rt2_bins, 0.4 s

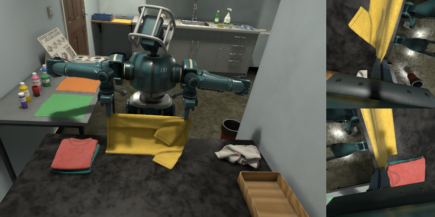R 330 -212 929, 1 0 -100, 100 1 1, 5. L 331 185 930, 1 0 -100, -100 0 -1, 4. Base. Camera 1253 -2 1540, -85 6 -52, 2 100 8

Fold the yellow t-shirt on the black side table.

0 139 129 126 128 128 128 240 139 128 126 128 128 128 240 128 128 128
